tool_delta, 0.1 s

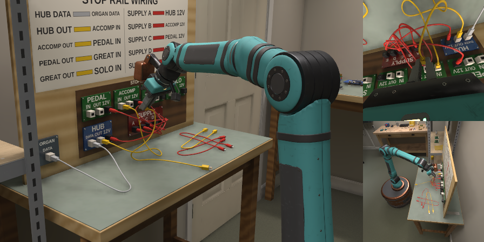R -118 338 1403, -49 79 38, -60 0 -80, 12. Base. Camera 1374, 0 27 96, 100 -1 0

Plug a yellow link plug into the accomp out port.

R515500494500500500489 B500500500
